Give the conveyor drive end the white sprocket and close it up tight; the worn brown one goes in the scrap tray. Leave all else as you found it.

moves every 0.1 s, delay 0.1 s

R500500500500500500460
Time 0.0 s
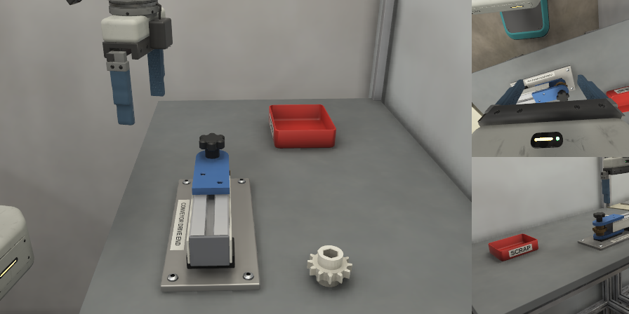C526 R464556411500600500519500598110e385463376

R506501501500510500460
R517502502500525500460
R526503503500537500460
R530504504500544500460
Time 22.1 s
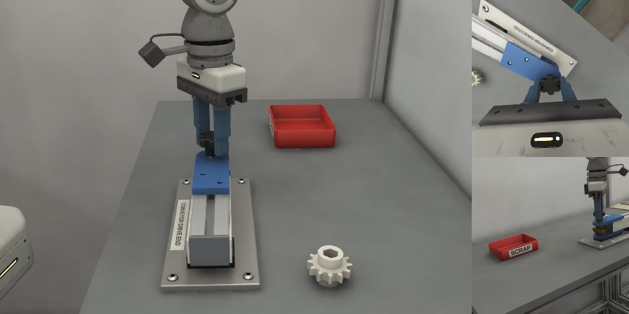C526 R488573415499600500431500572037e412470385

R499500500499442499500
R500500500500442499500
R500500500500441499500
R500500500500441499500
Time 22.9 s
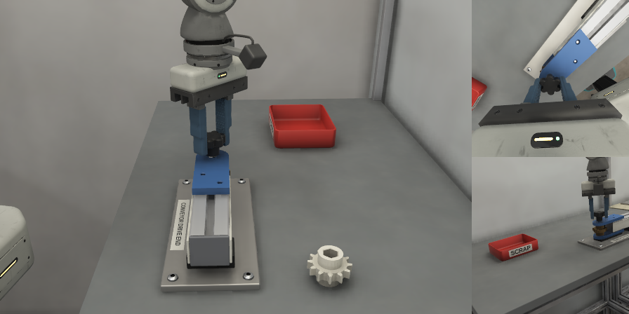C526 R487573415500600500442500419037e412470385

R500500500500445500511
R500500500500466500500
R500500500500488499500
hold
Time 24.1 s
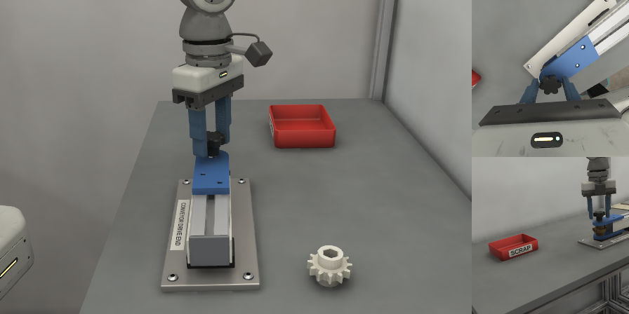C526 R487573415501600500437500423048e412469385

R500500500501559500500
R500500500500560500500
R500500500500560501500
R500500500500559501500
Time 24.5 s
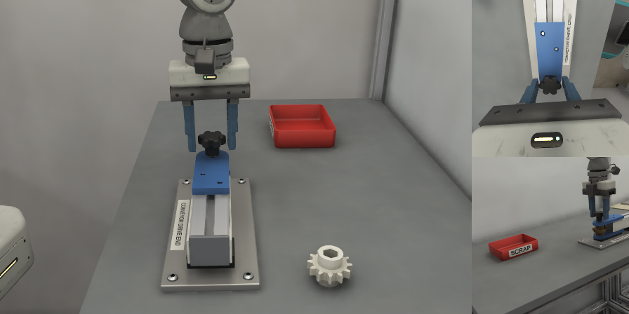C526 R487573415501600500400501501048e412469385

R500500500500559500500
R500499500500559500500
R500499500500559500500
R500500500500560500500
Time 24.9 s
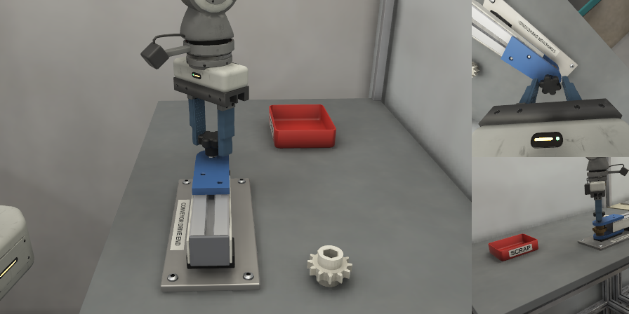C526 R487573415500600500438500579048e412470385

R499500500500560500500
R499500500501559500500
R500500500501559500500
R500500500500559500500
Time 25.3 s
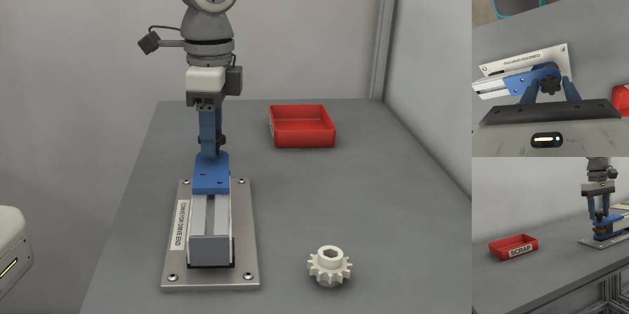C526 R487573415500600500523500597048e412470385

R500500500500559500500
R500500500500559500500
R500499500500560500500
R500500500500560500500
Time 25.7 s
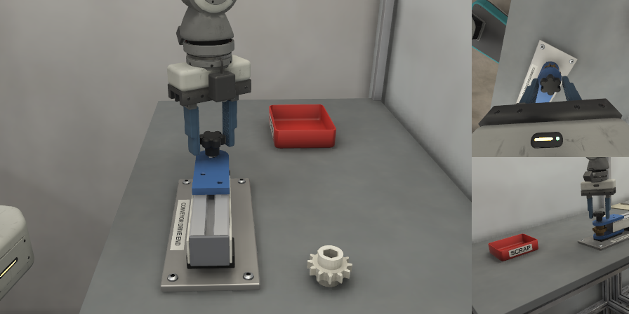C526 R487573415500600500590500543048e412470385

R500500500500559500500
R500500500500555500460
R500499500500535500460
R500499500500512499460
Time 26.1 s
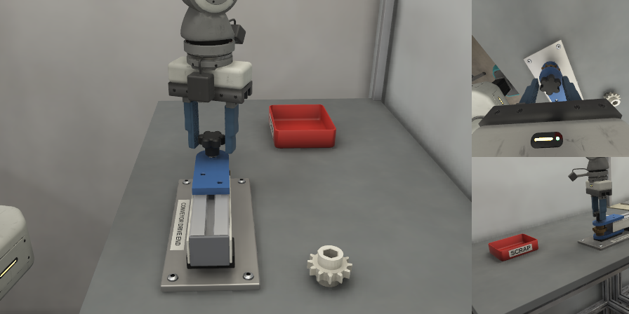C526 R488573415499600500591500458048e412470385

R500500500500501499460
R500500500500500500490
R500500500500500500490
R500500500500496500490
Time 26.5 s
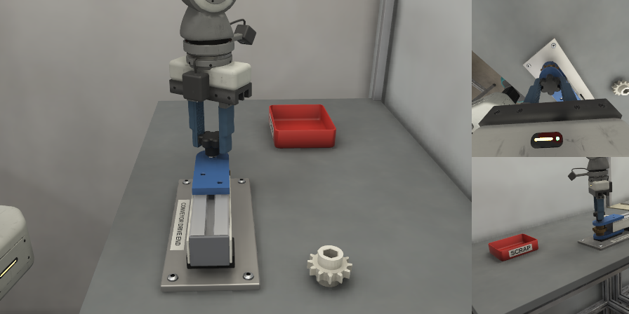C526 R488573415500600500586500449037e412470385

R500500500500475500500
R500500500500452500500
R500500500500442500500
R500500500500441500500
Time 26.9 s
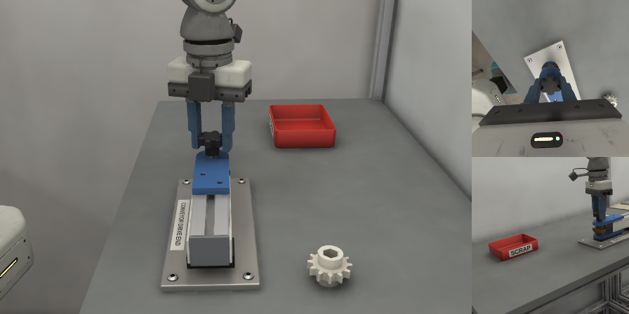C526 R487573415500600500599500483037e412470385

R500500500500441500500
R500500500500441500500
R500499500500441500500
R500499500500440500500
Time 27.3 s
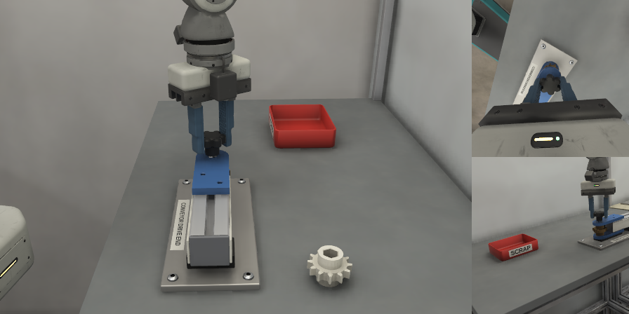C526 R487573415500600500575500566037e412470385

R500499500500440500500
R500499500500441499500
R500499500500441499500
R500499500500440500500
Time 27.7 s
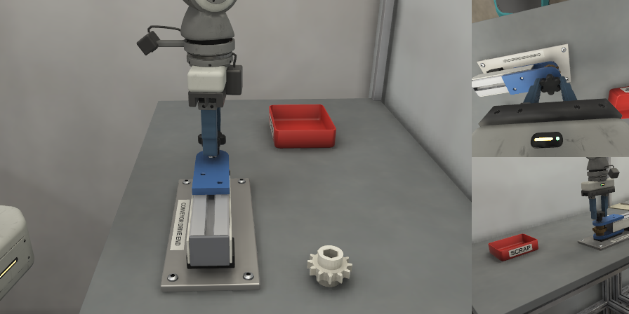C526 R487573415500600500496500600037e412470385

R500499500500440499500
R500499500500441499500
R500499500500441500500
R500499500500440499500
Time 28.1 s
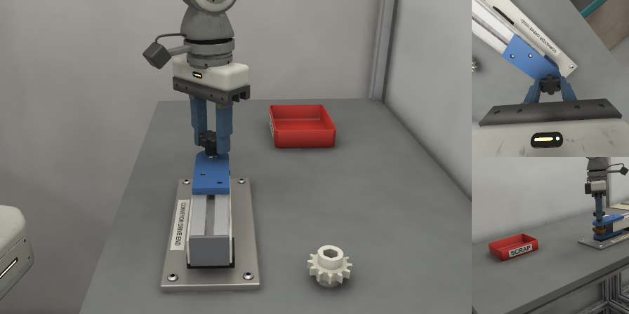C526 R487573415500600500419500559037e412470385

R500498500500440499500
R500498500500441499500
R500498500500441499500
R500498500500441499500
